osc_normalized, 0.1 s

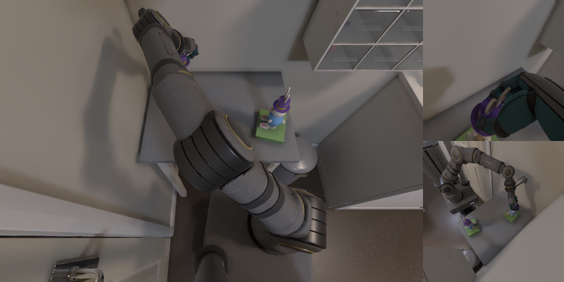R 500 343 198, 33 38 -86, 57 -81 -13, 24, tips 13 20 104, 19 55 105, 3 58 105. Base. Camera 1 170 635, 44 7 -90, 15 -99 0

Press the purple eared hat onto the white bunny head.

[-0.018, 0.017, -0.025, 0.002, 0.005, -0.022, 0.77, -0.003, -0.008, 0.004, 0.000, 0.000, 0.000, 0.000, 0.000, 0.000, 0.000, 0.000, 0.000]
